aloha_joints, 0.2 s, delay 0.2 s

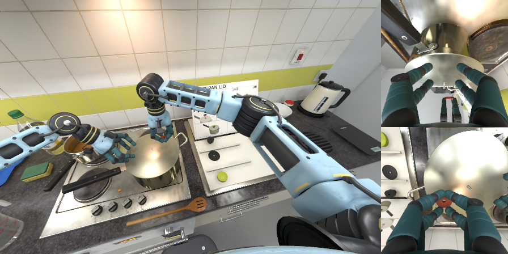R joints 86 11 -79 76 -96 99 155, 501 -1 210, -1 -1 -100, 1 100 -1, 0, tips 20 -5 130, 19 7 130, -19 9 130, -19 -10 131. L joints 84 57 -90 98 -65 65 31, 488 146 173, -2 -57 -82, 100 -4 0, 44, tips 19 30 131, 19 -30 131, -19 -30 131, -19 30 131. Torso joints 815. Base. Camera 134 -19 616, 68 -19 -71, -26 -97 0
[1.462, 0.987, -1.569, 1.709, -1.135, 1.130, 0.549, 0.39, 0.019, 0.030, 0.131, 0.019, -0.030, 0.131, -0.019, -0.030, 0.131, -0.019, 0.030, 0.131, 1.505, 0.189, -1.385, 1.332, -1.676, 1.735, 2.710, 0.00, 0.020, -0.005, 0.130, 0.019, 0.007, 0.130, -0.019, 0.009, 0.130, -0.019, -0.010, 0.131, 0.815, 0.000, 0.000, 0.000]

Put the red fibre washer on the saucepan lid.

[1.462, 0.986, -1.569, 1.709, -1.136, 1.129, 0.550, 0.39, 0.019, 0.030, 0.131, 0.019, -0.030, 0.131, -0.019, -0.030, 0.131, -0.019, 0.029, 0.131, 1.496, 0.018, -1.409, 1.222, -1.697, 1.700, 2.770, 0.00, 0.019, 0.003, 0.126, 0.019, -0.008, 0.122, -0.019, -0.005, 0.123, -0.019, 0.006, 0.123, 0.815, 0.000, 0.000, 0.000]
